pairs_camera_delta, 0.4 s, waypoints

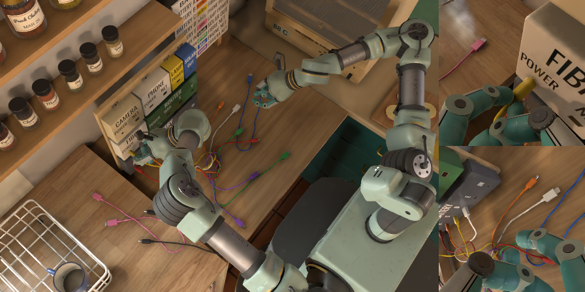R 115 -161 1366, -64 20 74, 73 46 51, 21, tips 0 28 100, 12 7 147, -12 7 147. L -244 32 1284, -75 36 56, -44 -90 -1, 15, tips 0 -28 102, 7 -3 145, -11 -1 146. Base. Camera 1333, 2 -45 -89

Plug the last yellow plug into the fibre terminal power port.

R: position x=+0 y=+0 z=+0 grip=+1 thumb thumb_x=+0 thumb_y=+0 thumb_z=+1 index index_x=+0 index_y=+0 index_z=+0 middle middle_x=-1 middle_y=-1 middle_z=+0 | L: rotation rx=-0.3 ry=+0.0 rz=-0.9 grip=+12 thumb thumb_x=+0 thumb_y=+0 thumb_z=-2 index index_x=+7 index_y=-6 index_z=+0 middle middle_x=-6 middle_y=-7 middle_z=-1 | base forward=+0 left=+0 turn_left=+0.0
